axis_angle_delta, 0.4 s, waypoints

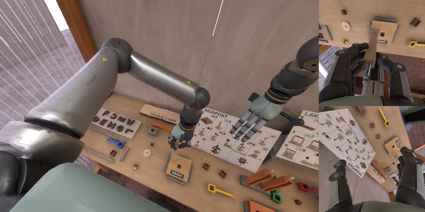R 526 -202 424, -3 3 -100, -85 52 4, 126, tips 0 -75 145, 23 74 147, 0 74 147, -23 74 147. L 421 47 256, -15 9 -98, 1 -100 -9, 16, tips 0 15 144, 23 -16 146, 0 -19 147, -23 -5 143. Base. Camera 131 28 834, 64 26 -73, 37 -93 0

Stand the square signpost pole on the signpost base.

right position: -1.3 -9.6 -4.2; rotation: 0.00 0.04 1.00 23.4; index: 0.0 0.0 0.0; middle: 0.0 0.0 0.0
left position: -2.5 -5.0 -1.3; rotation: 0.76 0.65 -0.02 0.1; gripper: 0.2; thumb: 0.0 -1.7 -0.8; index: 0.0 1.3 -0.5; middle: 0.0 1.7 -0.6; ring: 0.0 0.0 0.0
base: 0.0 0.0 0.0
